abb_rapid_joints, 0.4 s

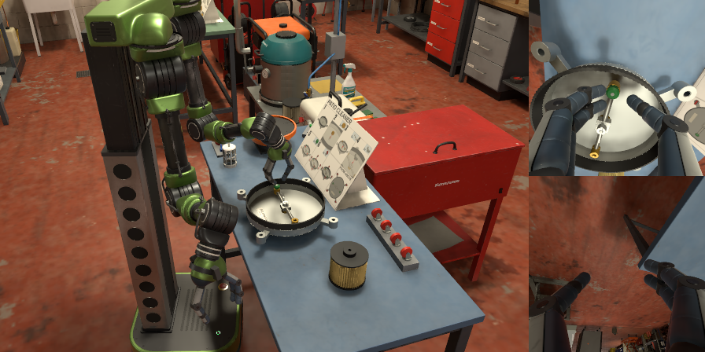R joints 64 8 113 -32 -94 -110, 256 -673 170, 22 -20 -96, 74 67 3, 75, tips 0 -46 145, 12 45 147, -12 46 146. L joints -43 3 112 -34 -99 -120, 413 -22 122, -4 -4 -100, 89 46 -6, 28, tips 0 23 145, 12 -23 147, -12 -21 146. Torso joints 726. Base. Camera 383 -1490 1099, -1 84 -55, 100 0 -2
T_ROB_R: MoveAbsJ [63.7,7.9,113.4,-32.3,-93.5,-109.6], vmax, fine, tool0;
T_ROB_R: g_MoveTo 75.0;
T_ROB_R: Set_thumb [0.0,-46.5,145.3];
T_ROB_R: Set_index [11.5,45.4,146.7];
T_ROB_R: Set_middle [-11.5,45.9,146.3];
T_ROB_L: MoveAbsJ [-43.5,3.2,112.4,-34.5,-98.9,-119.5], vmax, fine, tool0;
T_ROB_L: g_MoveTo 27.8;
T_ROB_L: Set_thumb [0.0,22.6,145.3];
T_ROB_L: Set_index [11.5,-23.4,146.8];
T_ROB_L: Set_middle [-11.5,-21.2,146.5];
Set_torso [725.8];
Set_base [0.0,0.0,0.0];

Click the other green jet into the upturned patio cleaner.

T_ROB_R: g_MoveTo 75.4;
T_ROB_R: Set_thumb [0.0,-46.9,144.9];
T_ROB_R: Set_index [11.5,45.7,146.7];
T_ROB_R: Set_middle [-11.5,46.0,146.4];
T_ROB_L: MoveAbsJ [-29.4,0.9,121.5,-31.4,-99.4,-131.8], vmax, fine, tool0;
T_ROB_L: g_MoveTo 29.6;
T_ROB_L: Set_thumb [0.0,23.7,145.2];
T_ROB_L: Set_index [11.5,-23.3,146.6];
T_ROB_L: Set_middle [-11.5,-23.1,146.5];
Set_base [0.1,0.0,0.0];
